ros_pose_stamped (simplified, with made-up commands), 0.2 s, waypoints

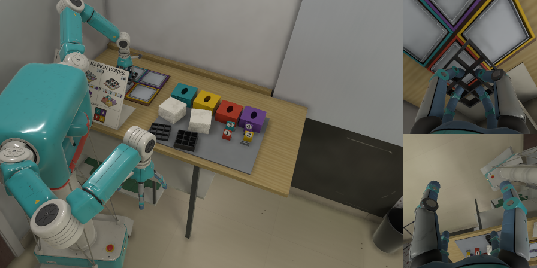R 417 -260 1136, 0 0 -100, -15 99 0, 126, tips 0 -73 124, 73 0 123, 0 73 123, -72 0 123. L 167 623 926, -1 0 -100, 97 -25 -1, 31, tips 0 21 123, 22 0 123, 0 -23 123, -23 0 123. Base. Camera 554 -893 2023, 3 71 -70, 99 5 9
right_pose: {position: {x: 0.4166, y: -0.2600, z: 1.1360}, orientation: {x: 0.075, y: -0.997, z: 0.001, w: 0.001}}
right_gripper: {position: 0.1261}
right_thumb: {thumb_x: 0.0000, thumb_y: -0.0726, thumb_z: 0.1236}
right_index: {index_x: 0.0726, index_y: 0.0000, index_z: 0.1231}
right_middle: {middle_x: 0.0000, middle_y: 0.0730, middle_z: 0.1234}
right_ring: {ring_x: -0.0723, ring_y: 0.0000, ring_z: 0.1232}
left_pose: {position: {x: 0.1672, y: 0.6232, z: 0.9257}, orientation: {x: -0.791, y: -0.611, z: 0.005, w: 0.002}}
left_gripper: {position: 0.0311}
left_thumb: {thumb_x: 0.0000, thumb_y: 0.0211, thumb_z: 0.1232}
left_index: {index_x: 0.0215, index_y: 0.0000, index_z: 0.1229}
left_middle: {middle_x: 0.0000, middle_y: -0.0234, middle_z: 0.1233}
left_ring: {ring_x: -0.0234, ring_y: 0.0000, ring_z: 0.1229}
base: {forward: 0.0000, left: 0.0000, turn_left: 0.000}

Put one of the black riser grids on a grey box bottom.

right_pose: {position: {x: 0.4163, y: -0.2602, z: 1.1354}, orientation: {x: 0.075, y: -0.997, z: -0.002, w: 0.001}}
right_gripper: {position: 0.1257}
right_thumb: {thumb_x: 0.0000, thumb_y: -0.0716, thumb_z: 0.1236}
right_index: {index_x: 0.0712, index_y: 0.0000, index_z: 0.1233}
right_middle: {middle_x: 0.0000, middle_y: 0.0725, middle_z: 0.1236}
right_ring: {ring_x: -0.0720, ring_y: 0.0000, ring_z: 0.1234}
left_pose: {position: {x: 0.1254, y: 0.6411, z: 0.9253}, orientation: {x: -0.799, y: -0.602, z: 0.005, w: 0.002}}
left_gripper: {position: 0.0163}
left_thumb: {thumb_x: 0.0000, thumb_y: 0.0144, thumb_z: 0.1204}
left_index: {index_x: 0.0142, index_y: 0.0000, index_z: 0.1200}
left_middle: {middle_x: -0.0010, middle_y: -0.0144, middle_z: 0.1202}
left_ring: {ring_x: -0.0160, ring_y: 0.0000, ring_z: 0.1204}
base: {forward: 0.0004, left: 0.0000, turn_left: -0.001}
